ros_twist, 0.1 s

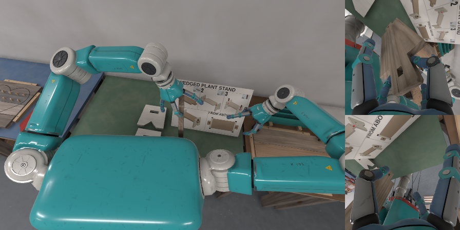R 283 -450 269, -1 43 -90, -100 -1 0, 76, tips 0 -45 123, 96 0 109, 0 45 123, -96 0 109. L 262 -159 412, -3 -42 -91, 100 -6 0, 49, tips 0 31 122, 75 0 122, 0 -32 122, -75 0 122. Base. Camera -104 -123 878, 57 -1 -82, 2 -100 2

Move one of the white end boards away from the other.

right_twist: {linear: {x: 0.000, y: 0.000, z: 0.000}, angular: {x: 0.00, y: 0.00, z: 0.00}}
right_gripper: {position: 0.076}
right_thumb: {thumb_x: 0.000, thumb_y: 0.000, thumb_z: 0.000}
right_index: {index_x: 0.000, index_y: 0.000, index_z: 0.000}
right_middle: {middle_x: 0.000, middle_y: 0.000, middle_z: 0.000}
right_ring: {ring_x: 0.000, ring_y: 0.000, ring_z: 0.000}
left_twist: {linear: {x: 0.024, y: 0.230, z: -0.003}, angular: {x: 0.00, y: 0.00, z: 0.00}}
left_gripper: {position: 0.035}
left_thumb: {thumb_x: 0.000, thumb_y: 0.000, thumb_z: 0.000}
left_index: {index_x: 0.000, index_y: 0.000, index_z: 0.000}
left_middle: {middle_x: 0.000, middle_y: 0.000, middle_z: 0.000}
left_ring: {ring_x: 0.000, ring_y: 0.000, ring_z: 0.000}
cmd_vel: {linear: {x: 0.000, y: 0.000}, angular: {z: 0.00}}
